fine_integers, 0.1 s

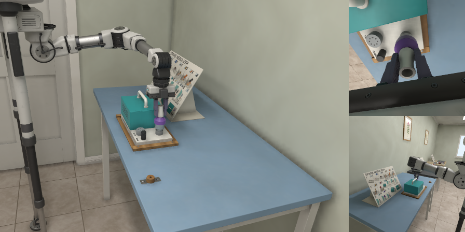R 608 -468 968, -1 -8 -100, 99 -17 0, 28. Base. Camera 12 -1497 1490, 50 77 -41, 85 -52 7
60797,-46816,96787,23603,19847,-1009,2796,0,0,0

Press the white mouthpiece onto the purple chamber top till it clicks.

60800,-46821,95688,23642,19878,-1000,1,-4,0,0
